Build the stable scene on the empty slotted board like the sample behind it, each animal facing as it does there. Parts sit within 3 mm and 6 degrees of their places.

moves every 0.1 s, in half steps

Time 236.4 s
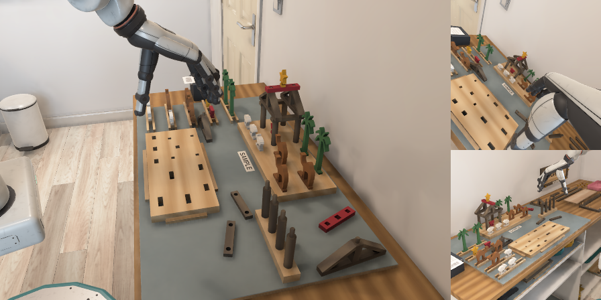C533 R468586434499600500586500551137t521485675i530648677m506649678r482650673l460647646e342503396

hold
hold
Ri501500500m501500500r500485502l500497502
Ri503500500m502500500r501441491l502469509
Rm503500500r502416458l509424494
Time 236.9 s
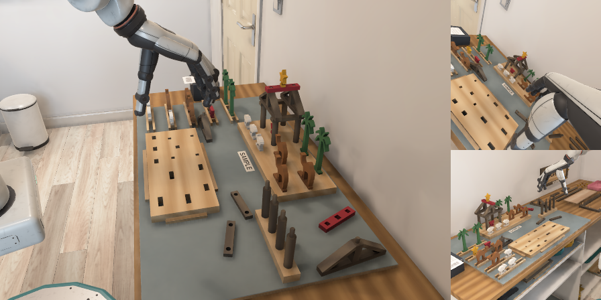C533 R468586434499600500586500551137t521485675i532648677m507649678r483609671l461627653e342503396

Ri503501500r503428424l511413455
Rr501467433l506445432
Rr501494464l502484451
Rl501501481
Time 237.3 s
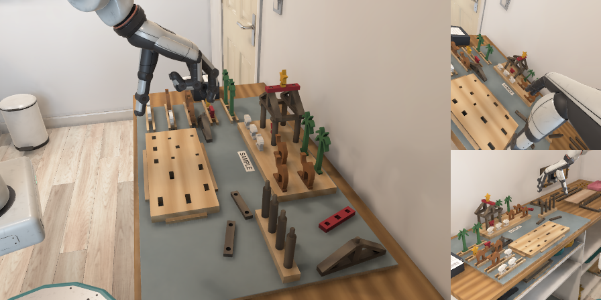C533 R468586434499600500586500551137t521484675i534648677m509649678r485557596l469555590e342503396

Ri500499500r501500497l501501494
R500494500t500506502i500494501m500494500l501501494
R499488502t500511502i500489501m500488500l500501496
R498484512t500511501i500493499m500488500
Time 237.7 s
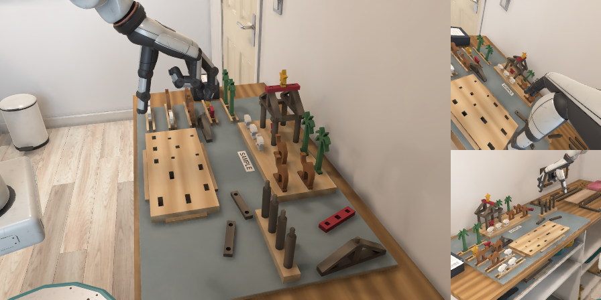C533 R467584434499600500586500551125t522492677i534637680m509641678r486557593l470555585e341503396

R496484523500502500500t500511500i500496498m500488500
R497490537t500509499i500494498m500488500
R496502548500502500500t500511500i500489500m500488500
R494512559500504500500t500512500i500488500m500488500
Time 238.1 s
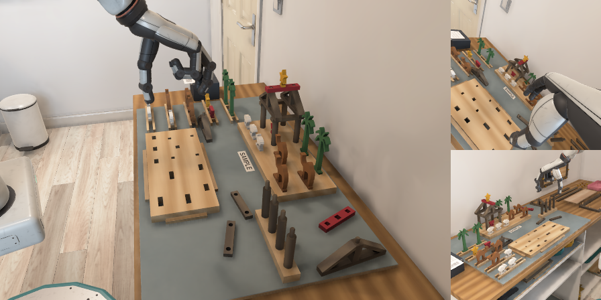C533 R467583443499600500587501549100t522505677i533627678m509626678r486557593l469555585e342503395

R492516562t500512500i500487500m500488500
R493518565501504498500t500511500i500488500m500488500
R494516563501504498500t500510500i500488500m500488500
R491516564503504499500t500510500i500488500m500488500
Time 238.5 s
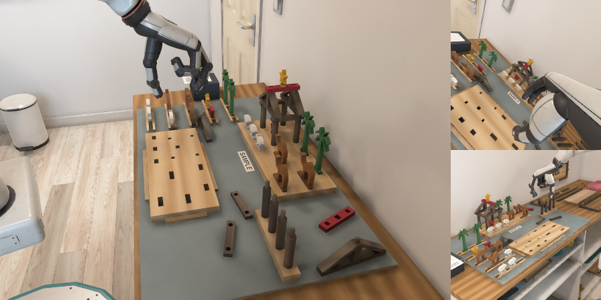C533 R465587457500600499589501546071t522519677i533612678m509610678r486557593l469555585e346503394

R493516565t500510500i500488500m500488500
R493518565503504499500t500509500i500488500m500488500
R493518565t500510500i500488500m500488500
R493516565500504500500t500510500i500489500m500495500
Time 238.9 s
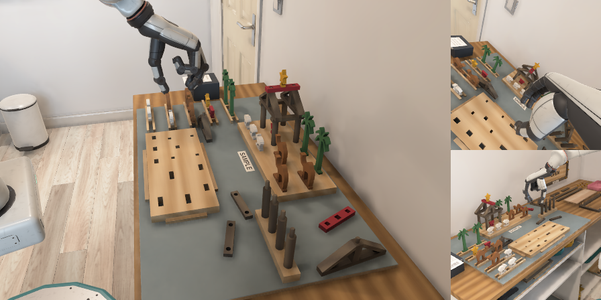C533 R464591472499600500590501544044t522531677i533596678m509595678r486557593l469555585e352503397

R494516563500504500500t500510500i500495500m500495500
R491518564503504499500t500500499i500499500m500499500
R491516564t500509498i499494499m500492498r500501498l501500498
R492516562501502498500t500502500i500498500m500498500r500500501l501500500
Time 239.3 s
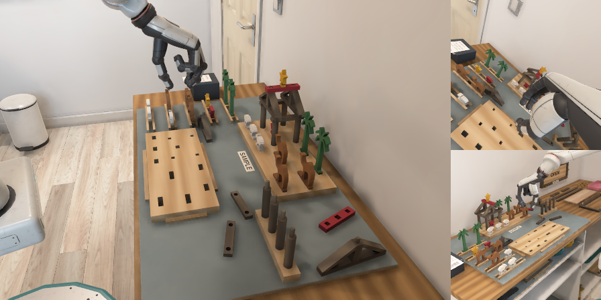C533 R462595486500600500591501541030t522539676i533590678m509590677r486557592l470555584e358503402

R494518563500504500500r500500501
R493516565502504501500t500501501
R491516564503504499500t501509498i500496499m500496498r500500499l500500499
R492516562503504499500t502521494i499490497m500490496r500500496l500500496
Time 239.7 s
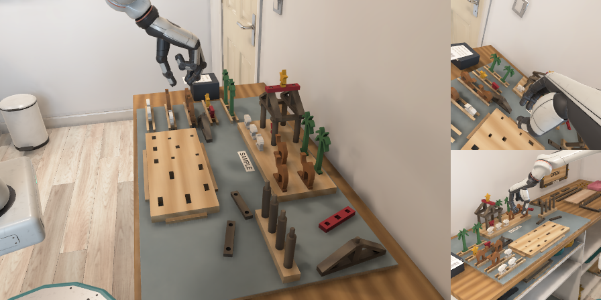C533 R461599500499600500593501538023t522544676i533588678m509589677r486557593l470555584e365504409

R493516561501504498500t500503500i500499500m500499500r500501500l500500499
R494516563501504498500t499493502i501505501m500505502r500500502l500500501
R492516562
R492516562502504501500r500500501
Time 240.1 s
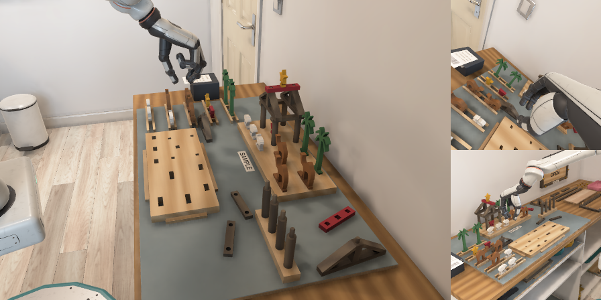C533 R459603515500600499594500535027t521542676i534591678m509591678r486557594l469555585e370507419

R492516562i500501500
R492516562503504499500
R492516562501504498500
R492516562501504498500
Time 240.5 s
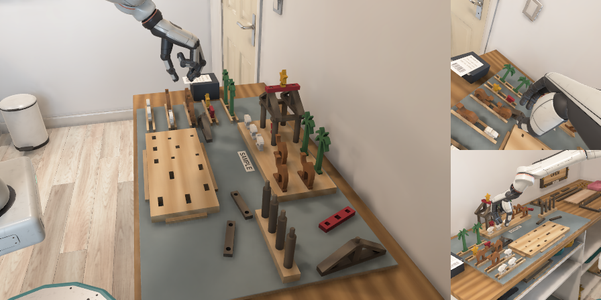C533 R458607529500600499595501532028t521542676i534591678m509591678r486557594l469555585e375511429

R495516562
R495516562503504499500
R493516561
R492516562502504501500
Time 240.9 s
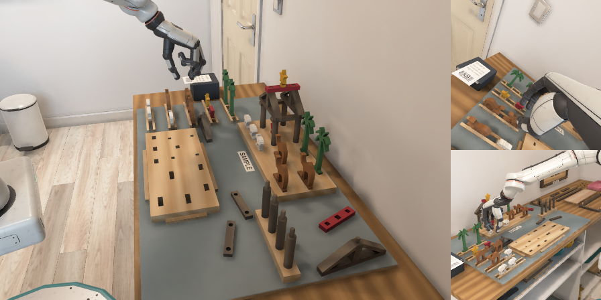C533 R456611543500600500596501529029t521542676i534591678m509591678r486557594l469555585e378517440

R493516561500504500500
R493522561501504498500
R494526556
R494530552503502499500
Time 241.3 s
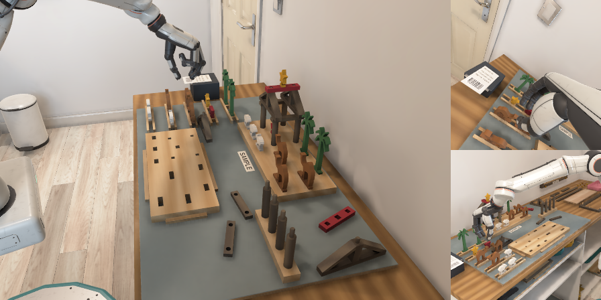C533 R455617557500600499596501526029t521542676i534591678m509591678r486557594l469555585e381526452

R495532541503504499500
R497534530
R496532519
R500526509
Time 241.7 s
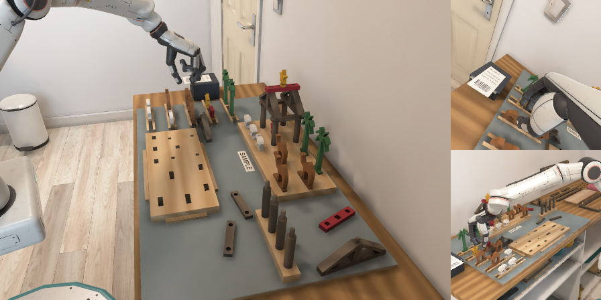C533 R454625563500600500597500525029t521542676i534591678m509591678r486557594l469555585e382533458

R499518502
R498510499
hold
hold
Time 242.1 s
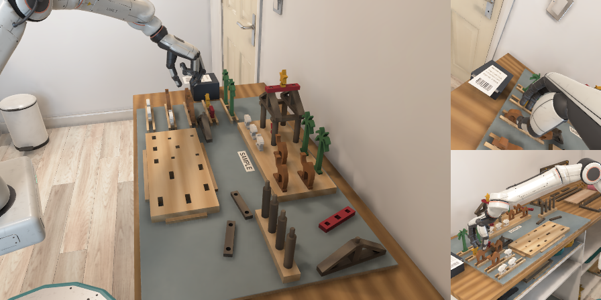C533 R454627564500600500597500525029t521542676i534591678m509591678r486557594l469555585e382534459

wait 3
R500496496
R500494496
R500494496
hold
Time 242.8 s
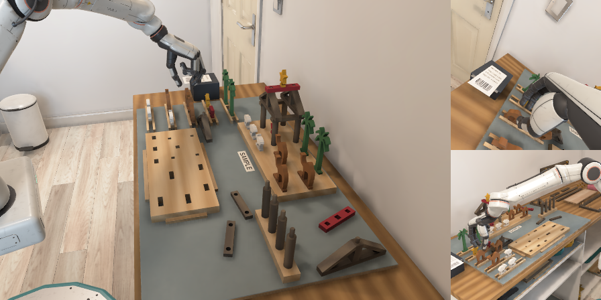C533 R454626563500600500597500525029t521542676i534591678m509591678r486557594l469555585e382534459

hold
R499500497
R501510494
R504522493
R503534495499502502500
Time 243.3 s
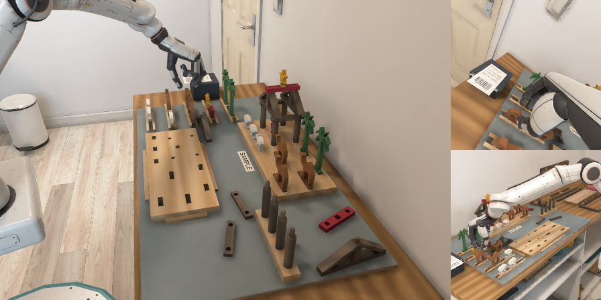C533 R455629563500600500597500525029t521542676i534591678m509591678r486557594l469555585e383535459

R499542497t500503500i500498500m500497500
R498538496500500500500t500505500i500496500m500495500
R498526496i500496500
R499512497t500504500i500495500m500495500
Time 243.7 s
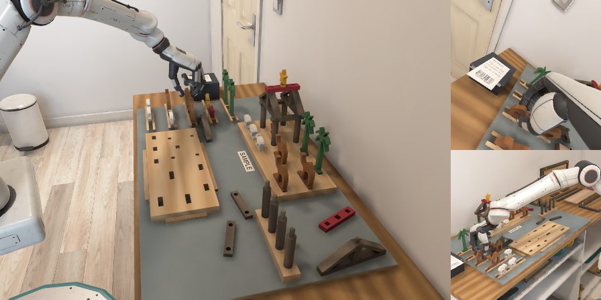C533 R455637563499600499597501524021t522546676i534588678m509587678r486557594l469555585e384537461

Rt500504500i500495500m500495500
Ri500495500m500495500
Rt500504500i500495500m500495500
Rt500504500i500495500m500495500
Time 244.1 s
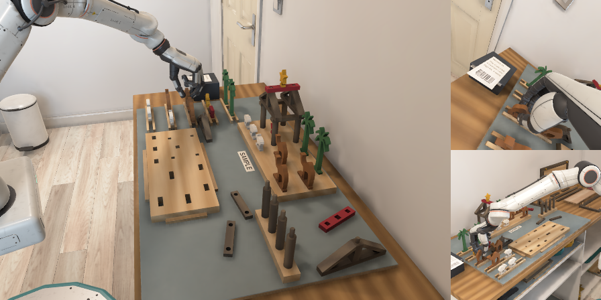C533 R455638563499600500597501524011t522549676i534582678m509581678r486557594l469555585e384537461

R499494497t500499500i500495500m500495500
R499482497t500503499i499499499m500499499
R499462497t500509497i499498498m500497497r500500497l501500498
R498434495t501517495i499497498m500496497r500500496l501501496
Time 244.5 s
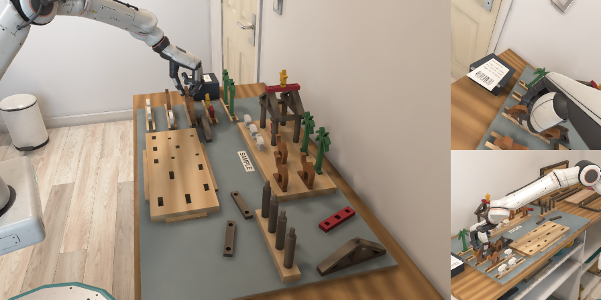C533 R455634563499600500597501524009t522550677i534580678m509580678r486557593l470555584e383536460

R500416488500504500500i499494498m500494497r500500496
R499412465500520500500r500500496l501501496
R499420440498536499500i498493498r500500496l501501497
R497444420498550499500m499493497r500500496l501501497
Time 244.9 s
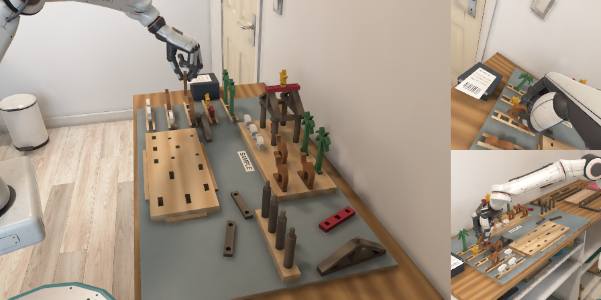C533 R455616556500600500599500510007t522552676i534580678m509580678r486557588l470557579e380529455

R498468407500558500500r500501496l500501497
R500488399497562501500
R501496397497562501500r500501496l500501497
R499504396496564500500
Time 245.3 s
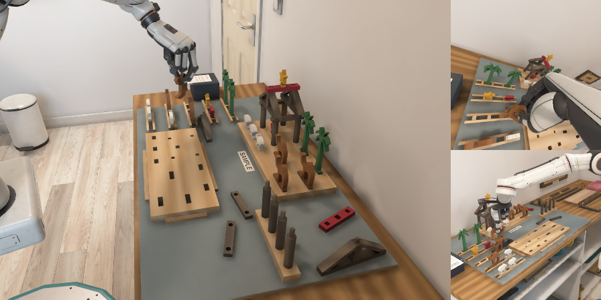C533 R455612535500600502594500466007t522552676i533580678m508580677r486558584l470558576e379524450

R500506399496562500500r499501496l500501497
R500508399496562502500
R500510399496562502500
R499510396495562502500r500502499
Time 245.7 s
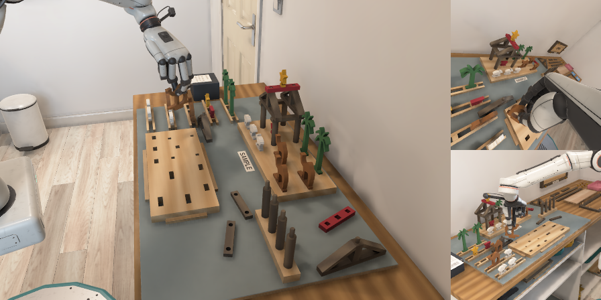C533 R455614514501600501568500427007t522551676i533580678m508580677r486559580l469559573e380522446

R499508396496562500500
R498508398497562501500
R500508399496562502500
R501508397496564502500
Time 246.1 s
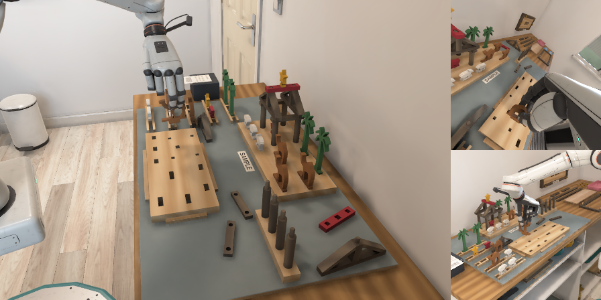C533 R455615493501600500528500404007t522551676i533580678m508580677r486560580l469559573e384520441

R500508399496562502500
R498508398496562502500
R499508396497562501500
R499508396497562501500
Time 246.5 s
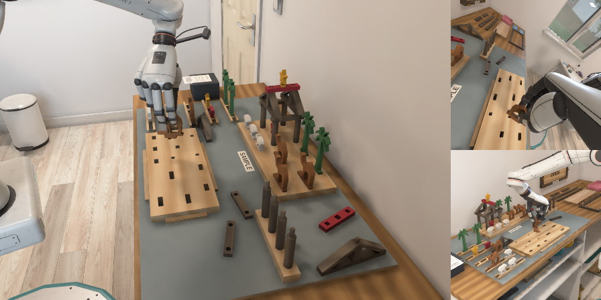C533 R455617471500600499482500402007t522551676i533580678m508580677r486560580l469559573e389519434

R499508396496562502500
R498508398498562503500
R499508396499564502500
R499508396499562502500
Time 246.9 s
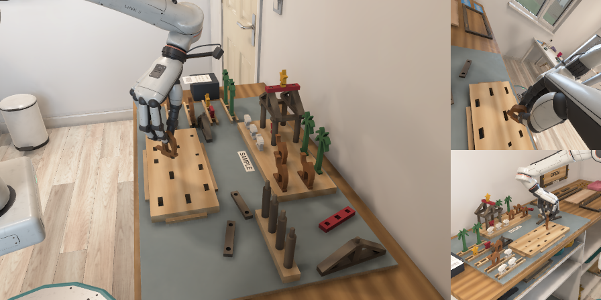C533 R455619450499600499440499420007t522551676i533580678m508580677r486560580l469559573e393517425

R497508395498562503500
R498510398498562503500
R497514404497558501500
R497530416497550501500
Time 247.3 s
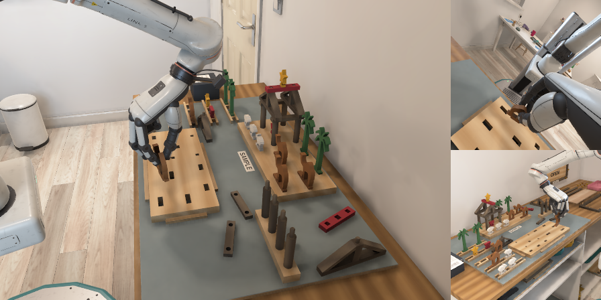C533 R455621428498600499410498456007t522551676i533580678m508580677r486560580l469559573e396515414

R497544432500542500500
R498546460500526500500
R498534483
R498518496
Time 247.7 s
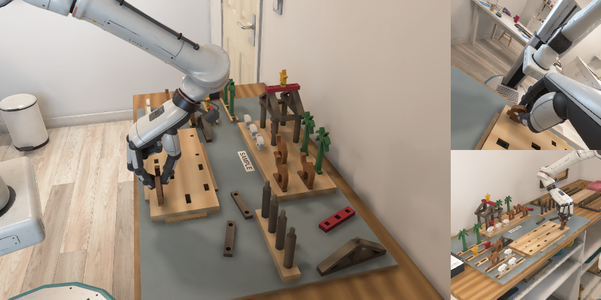C533 R455631418497600500403497476007t522551676i533580678m508580677r486560580l469559573e401517409

hold
R499498502500500500500
hold
R498498499
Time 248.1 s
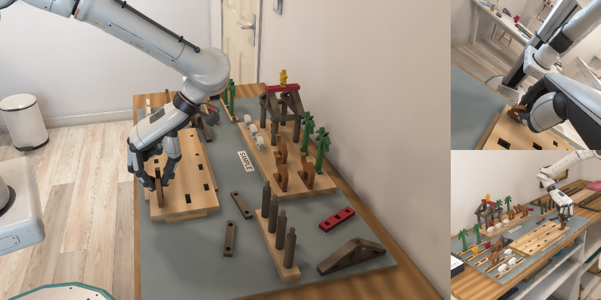C533 R455631419497600499403497476007t522551676i533580678m508579677r486560580l469559573e401517409

hold
hold
R497500501
hold
hold
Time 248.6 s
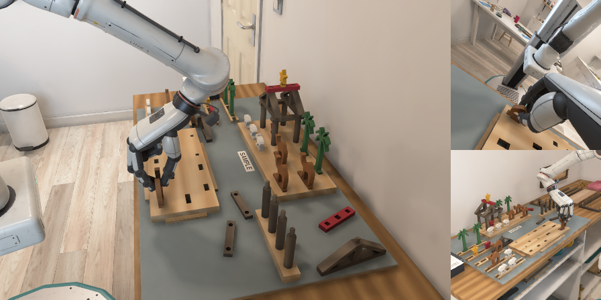C533 R455631419497600499403497476007t522552676i533580678m508579677r486560580l469559573e401517409

hold
hold
R497500501500498500500
R496500500502496501500t500513496m500494498r499501499
R496500500502496501500
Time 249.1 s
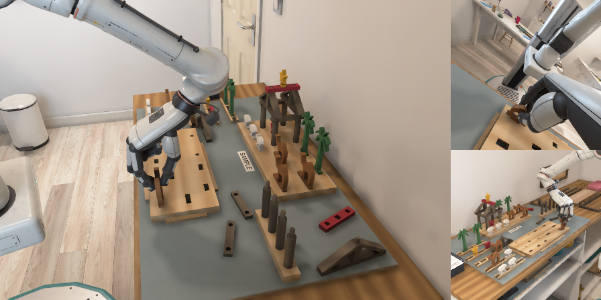C533 R455631419497600500404497474007t522552676i533580678m509580678r486561580l469559573e401517410

hold
R497500501500496500500
R496502500
R497504498
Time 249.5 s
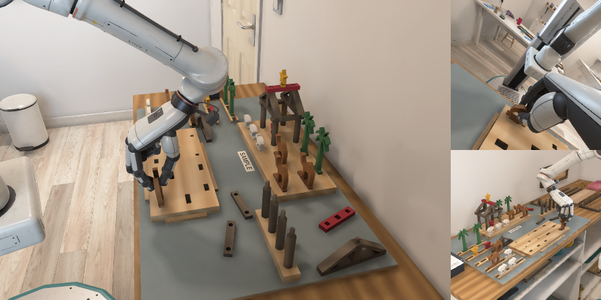C533 R454631419497600500404497472007t522552676i533580678m509580678r485561579l469559573e400517410

R498498499
hold
hold
hold
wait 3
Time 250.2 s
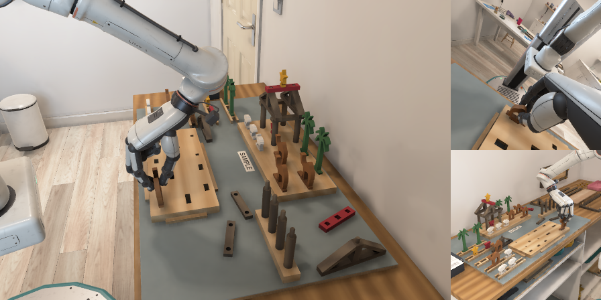C533 R454631419496600500404496472007t521552676i533580678m509580678r485561579l469559573e400517410

R499500497501500503500
hold
R501498498501500503500
R501498498502500504500
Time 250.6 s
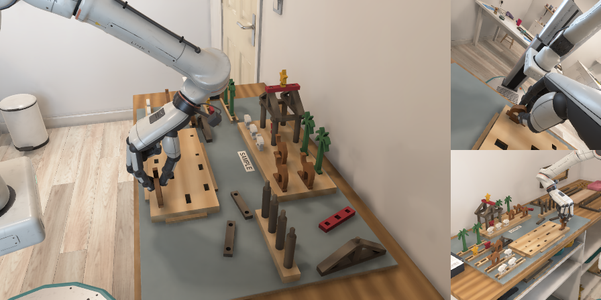C533 R454631419494600501404495472007t521552676i533580678m509580678r485561579l469559573e401518410

hold
R499500497501502503500
R498498499501502503500
R499500497501500503500
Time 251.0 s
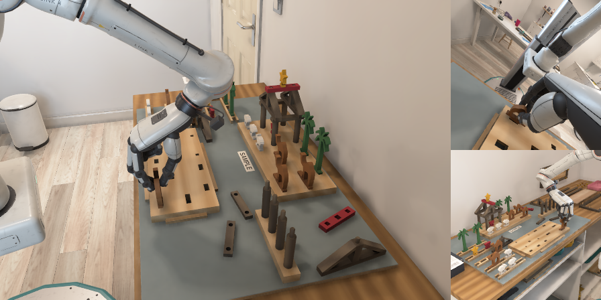C533 R455631418492600502404493473007t521552676i533580678m509580678r485561579l469559573e403519410

hold
R498502499
R497504501
R497506501
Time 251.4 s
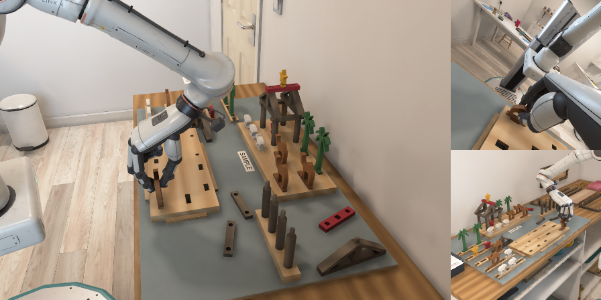C533 R455632419491600502404492472007t521552676i533580678m509580678r485561579l469559573e404519410

R498506499
R498508499
R498508499
R498510499
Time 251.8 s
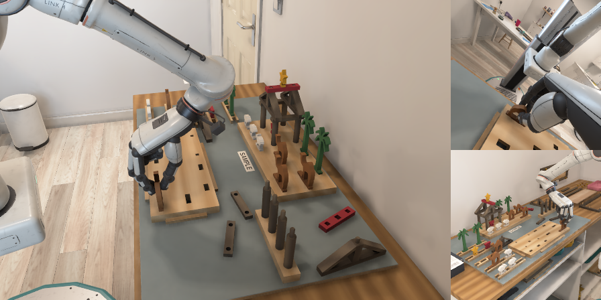C533 R455634419491600502404492472007t521552676i533580678m509580678r485561579l469559573e404520410

hold
R498498499
hold
hold
Rt500512496i500494498m499493496
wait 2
Rt500508498i499496499m500496498
Rt500502500i499499500m500499500
Rt500499500i500501500m500501500
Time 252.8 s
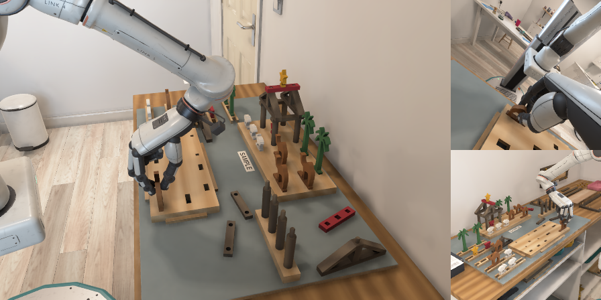C533 R455634419491600502404492472009t521550676i534581678m509580678r485561579l469559573e404520410

Rt500499500i500502500m500502500
Rt500498500i500502500m500502500
Rt500498500i500503500m500503500
R498498499t500493500i500507500m500508500r500499502l500499502
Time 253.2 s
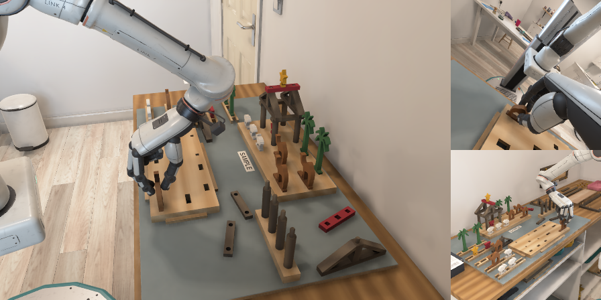C533 R455634419491600502404492472014t521548676i534584678m508583678r485561579l469559573e405520410

Ri500508500m500509500r501496505l501498505
Rr500497508l500498504
Rr500499505l501498507
Rt500499500r500500503l500500505
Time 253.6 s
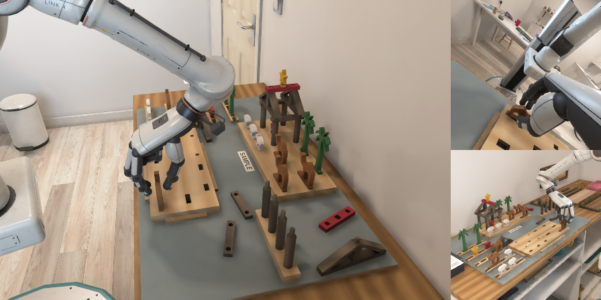C533 R455634419491600502404492472027t521543676i534591678m509591678r486558587l469556579e404520410

Rr500500503
Rl501500502
Rr500500503l501500502
R498494499r500500503
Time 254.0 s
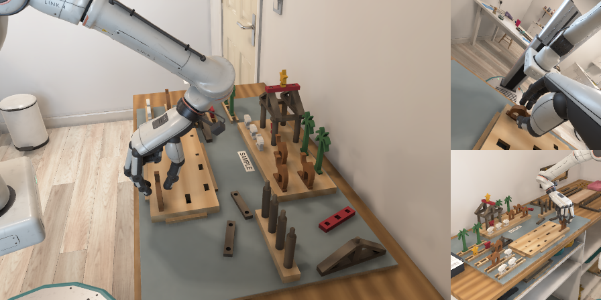C533 R455634419491600502404492472028t521542676i534591678m509591678r486557590l469557583e404520410

R499478502500498500500r500500503l501499502
R499464511500490500500r500500503
R499454534498474499500
R502456554497460498500
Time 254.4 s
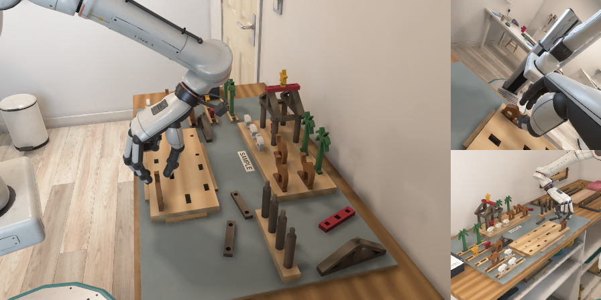C533 R455626423492600500409493460028t521542676i534591678m509591678r486557593l470556585e401518412

R504468571497448498500
R502484577498442496500
R503492580498440496500
R503492580498440496500
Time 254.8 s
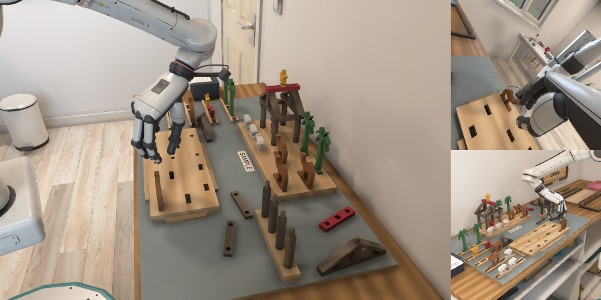C533 R456623440495600495434493425028t521542676i534591678m509591678r486557593l470555585e397518421

R503494580498440495500
R502494577501440494500
R502494574501440494500
R502494574501440494500
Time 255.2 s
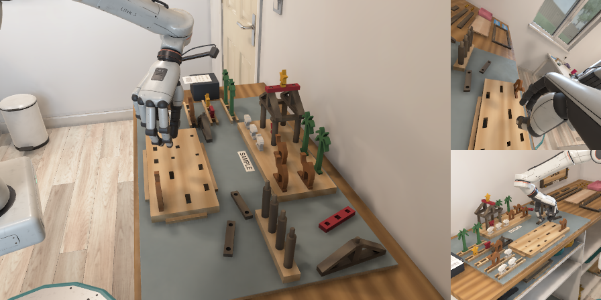C533 R457622457501600494475494403028t521542676i534591678m509591678r486557593l470555585e391518430

R502494577501440494500
R503492575503442495500
R503492575505440496500
R503492573505440496500
